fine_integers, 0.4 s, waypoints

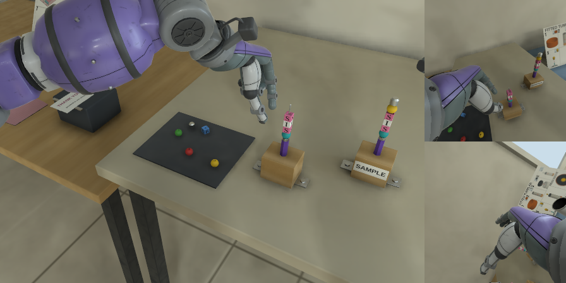R 488 -339 334, 78 61 12, 62 -78 -10, 96, tips 15 -12 123, 21 106 124, 4 106 125, -13 107 122. L 639 -126 139, -9 -36 -93, -99 16 3, 14, tips 15 -27 125, 15 -67 126, 6 -44 74, -10 -40 66. Camera 130 -214 500, 72 26 -64, 32 -95 -3
48794,-33874,33403,-17112,-4993,-18618,9600,1496,-1196,12309,2111,10565,12424,395,10619,12530,-1254,10669,12162,63945,-12625,13878,18355,-21435,3132,1379,1478,-2653,12490,1494,-6694,12568,592,-4370,7376,-977,-4012,6565

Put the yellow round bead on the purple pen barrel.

48778,-33869,33417,-17120,-4997,-18627,9600,1493,-1193,12310,2113,10562,12425,394,10616,12531,-1256,10666,12164,60704,-3736,5847,20949,-19404,3427,1356,1489,-2660,12491,1483,-6614,12561,577,-4394,7414,-977,-4012,6575
